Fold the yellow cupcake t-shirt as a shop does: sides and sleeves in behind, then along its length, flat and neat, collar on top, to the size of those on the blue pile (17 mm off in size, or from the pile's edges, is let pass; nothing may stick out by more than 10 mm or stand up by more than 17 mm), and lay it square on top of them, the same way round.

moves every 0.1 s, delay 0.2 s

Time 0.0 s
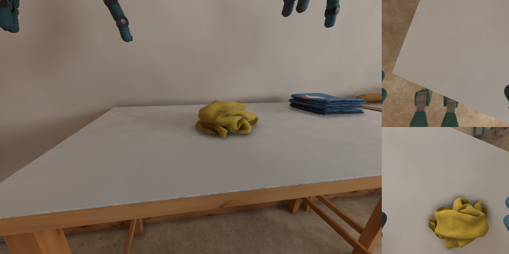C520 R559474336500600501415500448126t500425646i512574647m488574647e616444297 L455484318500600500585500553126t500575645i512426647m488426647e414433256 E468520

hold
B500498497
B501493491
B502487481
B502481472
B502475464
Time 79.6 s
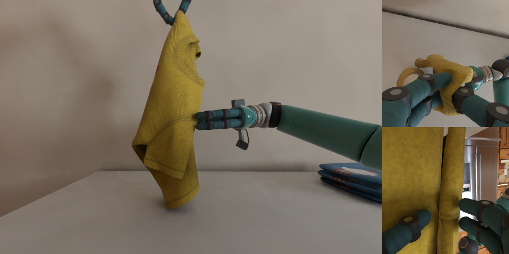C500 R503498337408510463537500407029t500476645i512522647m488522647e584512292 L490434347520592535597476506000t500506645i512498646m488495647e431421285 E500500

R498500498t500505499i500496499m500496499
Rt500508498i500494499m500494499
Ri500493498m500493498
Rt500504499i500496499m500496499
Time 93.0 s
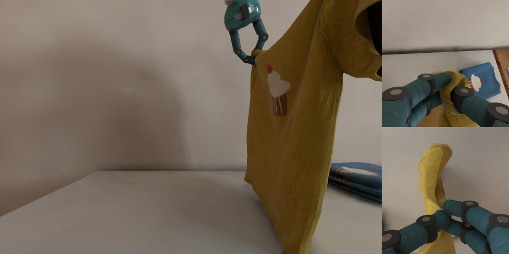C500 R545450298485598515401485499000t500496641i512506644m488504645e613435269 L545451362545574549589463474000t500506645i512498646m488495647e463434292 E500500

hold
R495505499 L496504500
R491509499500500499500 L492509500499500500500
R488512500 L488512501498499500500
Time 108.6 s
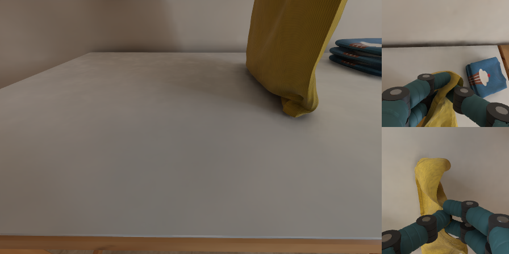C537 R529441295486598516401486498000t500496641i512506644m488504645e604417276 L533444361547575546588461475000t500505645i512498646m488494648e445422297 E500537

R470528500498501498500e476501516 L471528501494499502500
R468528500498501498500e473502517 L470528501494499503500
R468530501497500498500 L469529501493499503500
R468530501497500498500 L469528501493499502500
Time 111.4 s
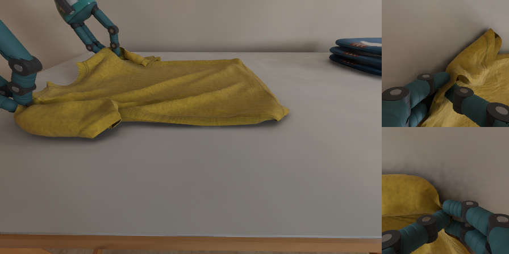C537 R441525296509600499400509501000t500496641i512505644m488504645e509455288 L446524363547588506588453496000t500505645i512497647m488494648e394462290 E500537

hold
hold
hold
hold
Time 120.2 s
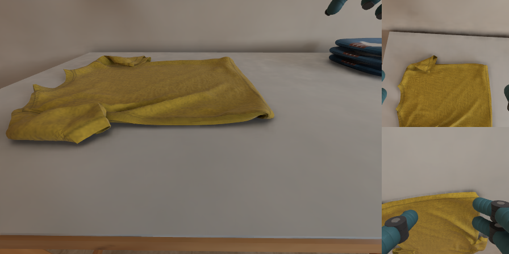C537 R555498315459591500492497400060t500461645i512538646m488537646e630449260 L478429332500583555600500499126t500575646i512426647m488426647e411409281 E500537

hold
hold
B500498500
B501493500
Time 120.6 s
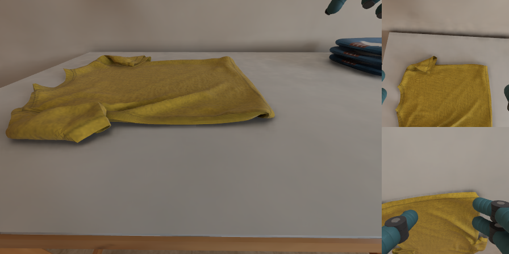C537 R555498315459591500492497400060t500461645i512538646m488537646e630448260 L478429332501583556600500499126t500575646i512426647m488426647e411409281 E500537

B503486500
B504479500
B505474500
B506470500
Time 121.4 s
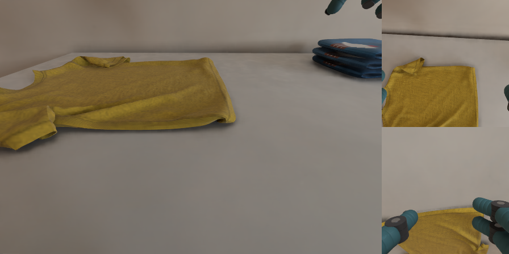C537 R555498315459591500492497400060t500461645i512538646m488537646e628448260 L478429332501583556600500499126t500575646i512426647m488426647e409409281 E500537

B504477500
L499500500 B503483500
B502489500
hold
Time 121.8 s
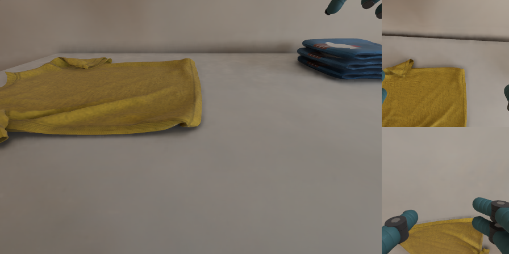C537 R555498315459591500492497400060t500461645i512538646m488537646e629448260 L478429332501583556600500499126t500575646i512426647m488426647e410409281 E500537

hold
hold
hold
hold
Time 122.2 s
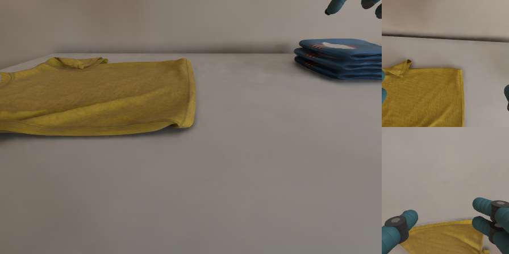C537 R555498315459591500492497400060t500461645i512538646m488537646e630448260 L478429332501583556600500499126t500575646i512426647m488426647e411409281 E500537

hold
hold
R495500498500500499500t500502500i500499500m500498500 L500505503499498498500t500498500i500502500m500502500
R490501496t500510500i500490500m500490500 L500511507498495497500t500490500i500510500m500510500
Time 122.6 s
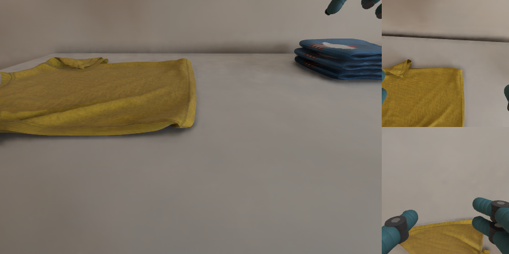C537 R555498315459591500492497400060t500461645i512538646m488537646e630448260 L478429332501583556600500499126t500575646i512426647m488426647e411409281 E500537

R488501496500499499500t500512500i500488500m500488500 L500514509497493497500t500488500i500512500m500512500
R487501496500499498500t500504500i500497500m500497500 L500515509497493496500t500490499i500511499m500510499
R486502495500499498500t500509498i500494499m500493499 L500516509497493495500t500493499i500511499m500510499
R485502494500499498500t500503500i500497500m500497500 L500517510497492495500t500494500i500511500m500511500
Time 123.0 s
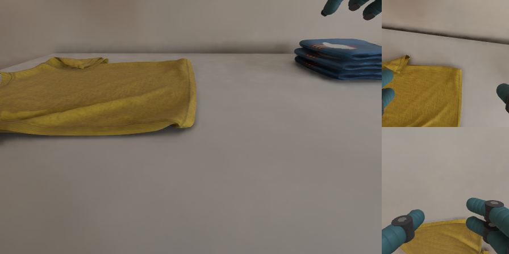C537 R551498314461592500493497400042t500470646i512529647m488529647e629449262 L478434334500585553600496507111t500565646i512437647m488437647e411410282 E500537

R484502494501499498500t500509498i500493499m500493499 L501518510496492495500t500494500i500513500m500512500
R483503494501500498500t500517495i500486497m500486497 L501519510496491495500t500494500i500513500m500512500
R482503494500500497500t500502500i500498500m500498500 L500521511496491495500t500493500i500512500m500512500
R481503493500499497500t500494502i500502501m500503501 L500522512496490494500t500492500i500512500m500512500
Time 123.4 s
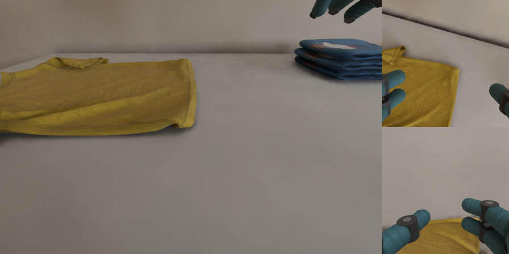C537 R544499311464593500494498400031t500476644i512525646m488524646e627450266 L478441339501588548597489519090t500557646i512451646m488449647e412414285 E500537

R480503493500499498500i500506502 L500522512496490494500t500491500i500512500m500512500
R480504493500499498500 L501523511496490494500t500491500i500512500m500512500
R480504493500499497500e486500517 L501524512496489493500t500491500i500512500m500512500
R480505493500499497500 L501525512495489493500t500491500i500505500m500506500
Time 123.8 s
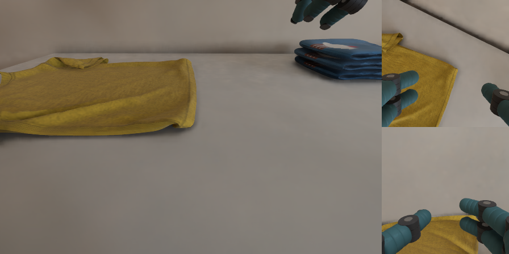C537 R536500308467595500495498400032t500475645i512524646m488524646e622451273 L478451343501590543592482534067t500548646i512465646m488463647e412419288 E500537

R479505493500499497500 L500525512495489493500t500489500i500505500m500505500
R478505493500499497500 L501525512495489493500t500488500m500504500e500510505
R478505493501499497500 L501526511495488493500t500488500
R478506492501499497500 L501526510495488493500t500493498i500507499m500508499
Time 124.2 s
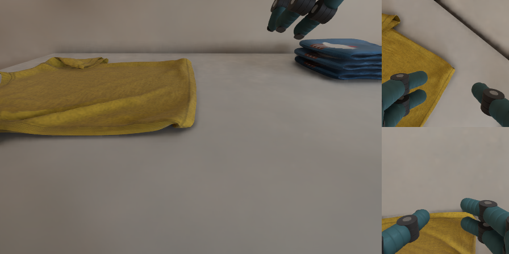C537 R527502305472596500496499400034t500474645i512525647m488524646e616452281 L478462349504593536583476551047t500536646i512473646m488472647e413424292 E500537

R478506492500499497500 L501528511495488493500t500497499i500501500m500501500
R478506493500499497500 L501527511495488493500t500498500
R478507494500499497500 L500527510495488495500
R478506494500499497500 L501527509495488496500
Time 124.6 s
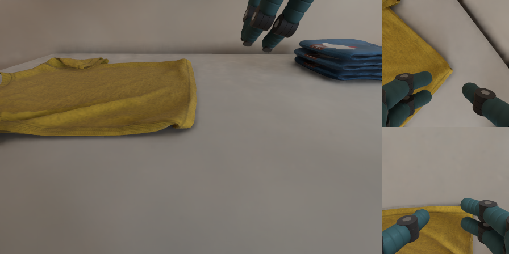C537 R517505302477597500498499400034t500474645i512525647m488525646e606454289 L479474353508595530569473567033t500527645i512477646m488477646e413430294 E500537

R478506493500499497500 L502527509494487497500
R478506494501499497500 L502526509494487498500i500499500
R479507494500500496500e472499513 L502526509494488498500
R480508494500500496500e471498511 L501526508494488498500
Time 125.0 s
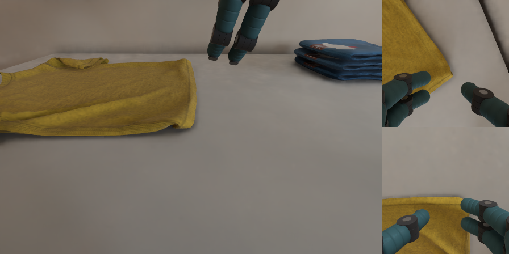C537 R508508299481598500499500400034t500474645i512525647m488525646e595455296 L480486357508597523553476581034t500526646i512476646m488475647e416436298 E500537

R480508495500500496500 L502525508494488498500
R480507495500500496500 L503523508495488498500
R482509495500500496500 L502526507494489499500
R482508495500500497500 L501523506494489499500
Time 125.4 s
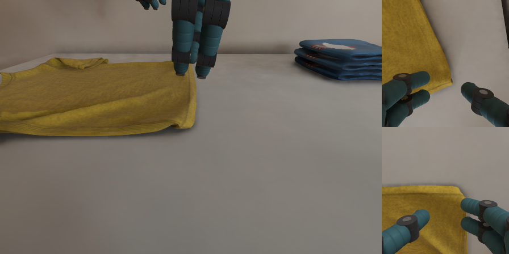C537 R499511297488599500499500400034t500474645i512525647m488525646e583455301 L480497361507599515537483591034t500526646i512475646m488475647e421442301 E500537

R483508495500500497500 L502522505495490498500
R484508496500500497500 L502521505496490498500
R484508496500500497500 L501520505496491499500
R485507496500500497500 L501518505496491499500
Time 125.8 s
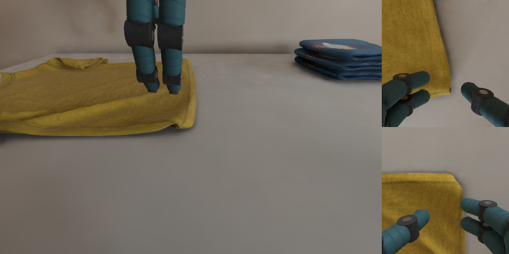C537 R491515294493600500499500400034t500474645i512525647m488525646e571456304 L481507363508599508521490597034t500526646i512475646m488475647e426448303 E500537

R487507497500500497500 L502518504496492499500
R488507497500500497500 L502517504496493499500
R488506497 L501515504497493499500
R490505498501500498500 L501513503497493499500
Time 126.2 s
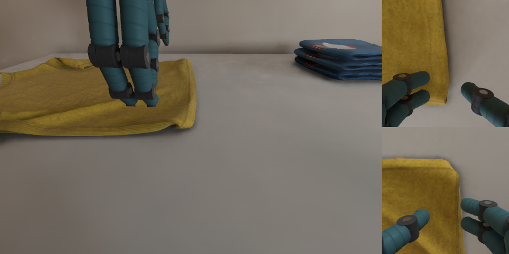C537 R485518293498600500499500400034t500474645i512525647m488525646e562457305 L482516365509600503508496600034t500526646i512475646m488475647e430453304 E500537

R494503499 L501508501
hold
hold
hold
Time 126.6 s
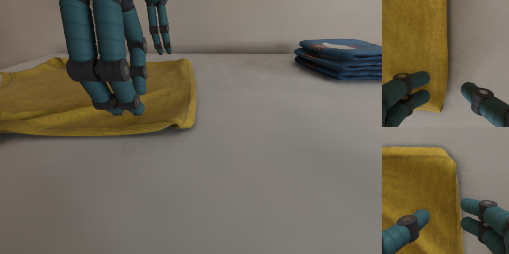C537 R482520292501600500499500400034t500474645i512525647m488525646e556458305 L482520366510600500501500600034t500526646i512475646m488475647e434457305 E500537

hold
hold
L500499501
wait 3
R500503499 L499503499
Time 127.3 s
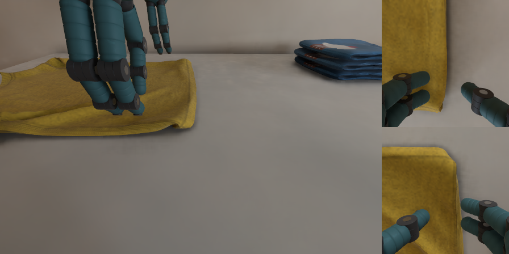C537 R482520292500600500499500400034t500474645i512525647m488525646e556458305 L482520366510600500501500600034t500526646i512475646m488475647e434457305 E500537

R500505498 L499506499500500501500
R499507497499500500500 L499508498500500502500
R499508497 L500508498500500502500
R499509497 L500509498500500502500
R499509496500499501500 L500509498500500502500
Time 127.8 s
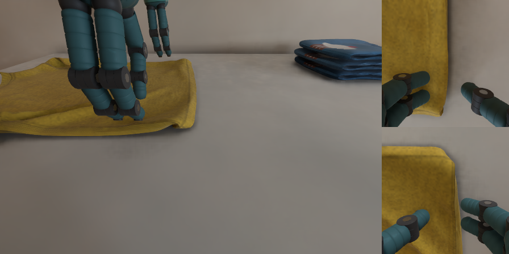C537 R482522291500600500499500400034t500474645i512525647m488525646e555459305 L482522365508600500501500600034t500526646i512475646m488475647e434458305 E500537

R500508497 L500508497500500502500
R500506498500500500500 L500506498
R500503499 L500503499500500501500
hold
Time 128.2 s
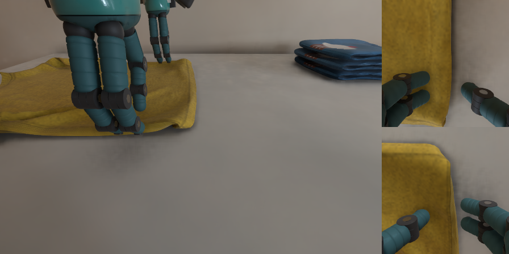C537 R481526290499600500500500400034t500474645i512525647m488525646e555462305 L482526364505600500501500600034t500526646i512475646m488475647e434459305 E500537

R500500500
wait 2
R500501500 L500501500
R500502500 L500503500
R500503500 L500504500
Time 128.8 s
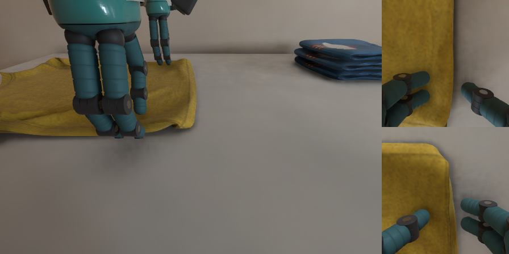C537 R481527290500600500500500400034t500474645i512525647m488525646e555463305 L482527364504600500501500600034t500526646i512475646m488475647e435459305 E500537

R500503500 L500503500
R500503500 L500503500
R500503500 L500503500
R500503500 L500503500
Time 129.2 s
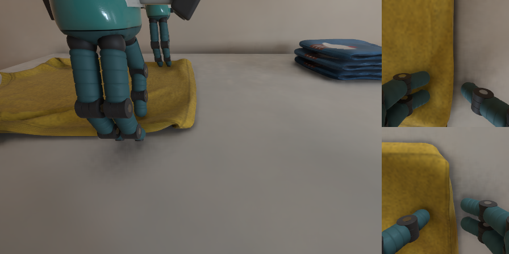C537 R481528290500600500500500400034t500474645i512525647m488525646e555463305 L482528364504600500501500600034t500526646i512475646m488475647e435460305 E500537

R500502500 L500503500
hold
R500501500
hold
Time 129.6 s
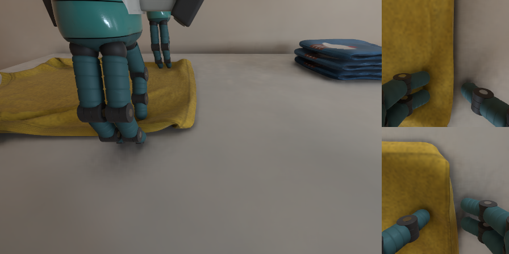C537 R481529290500600500500500400034t500474645i512525647m488525646e555464305 L482529364504600500501500600034t500526646i512475646m488475647e435461305 E500537

hold
hold
R500502500 L500502500
hold
L500502500i500499501m500499500
R500503500t500499501 L500503500
hold
hold
R500502500
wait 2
Rt500502500i500498500m500499500 Lt500498500i500500501m500501500
R500503501t500508498i500494499m500494499 L500503499t500491498i500505499m500506499
R500503502t500505500i500495500m500495500 L500503498t500495500i500504500m500505500
